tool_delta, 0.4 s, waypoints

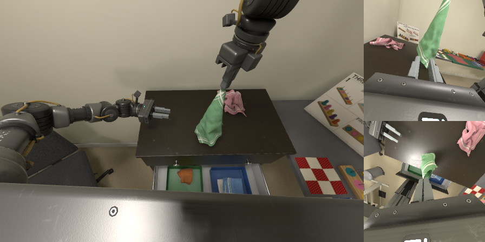R 131 288 320, -11 99 0, 82 10 57, 1. L -69 527 382, 99 1 -15, -15 -11 -98, 23. Base. Camera 1051, 0 84 54, 100 0 0

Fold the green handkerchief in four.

R500499500500500500499 L500500500 B500500500
